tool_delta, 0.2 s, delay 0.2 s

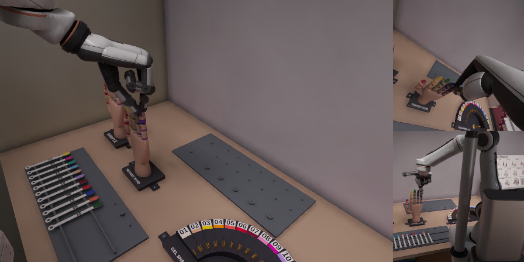R -138 293 568, 18 98 -2, 84 -15 51, 0, tips 21 59 176, 23 76 178, 9 64 89, -15 61 79, -31 60 72. Base. Camera 548, 1 54 84, 100 -2 0

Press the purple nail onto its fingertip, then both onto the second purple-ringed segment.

R499497514501499500500t502514495i502486495m500500500r500500499l501500500 B500500500
